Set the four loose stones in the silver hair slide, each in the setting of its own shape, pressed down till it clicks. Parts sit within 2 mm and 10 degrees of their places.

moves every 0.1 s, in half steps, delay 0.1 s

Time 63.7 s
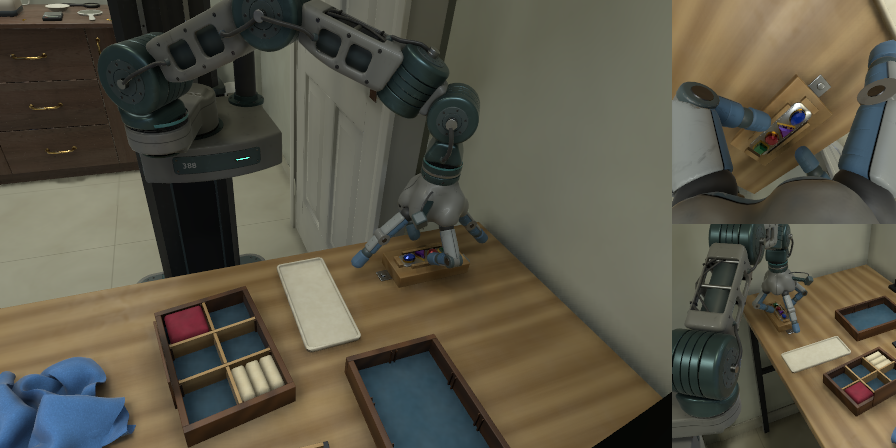C536 R550617395501600500466500594048t500466631i623500639m500534630r377500639e484525415

R465418509493500479500i500500501
R453422512491500471500
R449430518489498465500i501500500
R450440516492500466500
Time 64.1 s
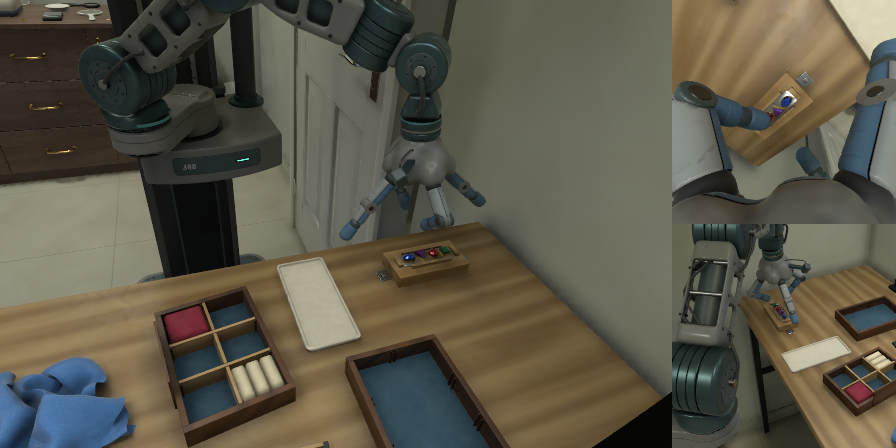C536 R542600397518598494467512594050t500466631i624500639m500535630r376500639e461512421

R456446513493500470500
R469456509495500478500
R479466507495500485500
R488482503
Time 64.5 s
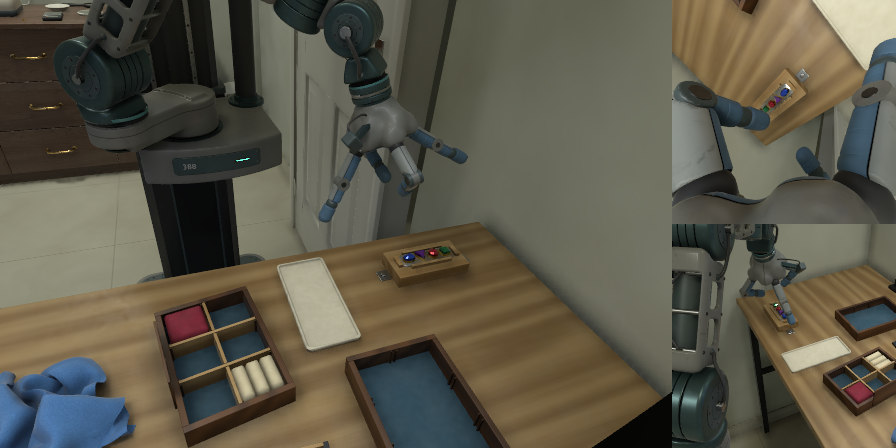C536 R535589400537592488471524593050t500466631i624500638m500535630r376500639e444505426

hold
hold
hold
hold
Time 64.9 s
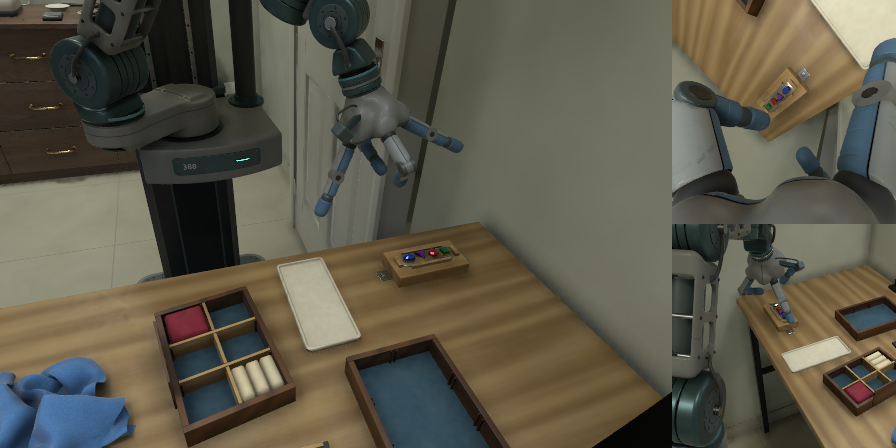C536 R534588400539591488471524593050t500466631i624500638m500535630r376500639e443504427

hold
hold
hold
hold
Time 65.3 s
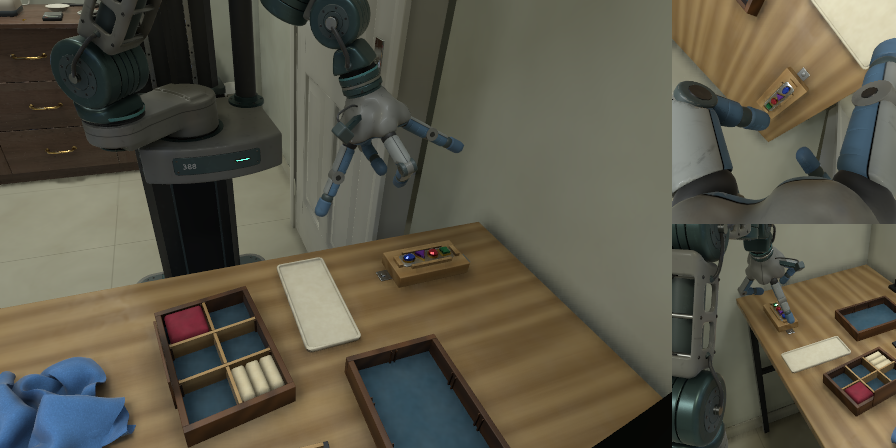C536 R534588400539591488471524593050t500466631i624500638m500535630r376500639e443504427

hold
hold
hold
hold
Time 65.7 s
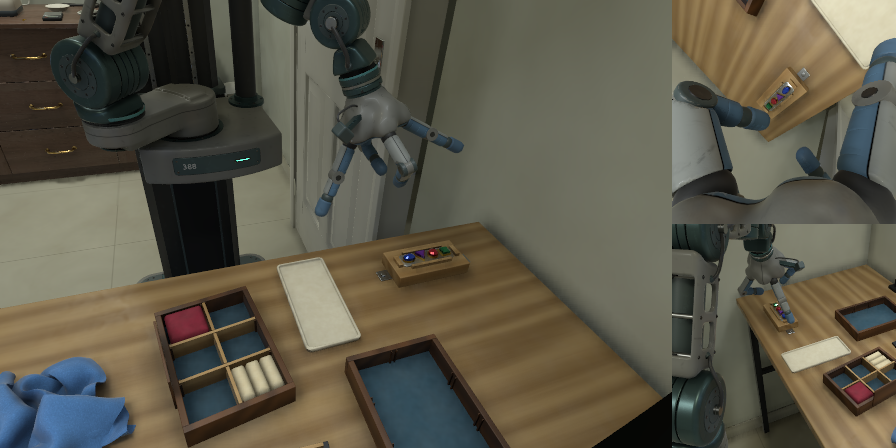C536 R534588400539591488471524593050t500466631i624500638m500535630r376500639e443504427

done
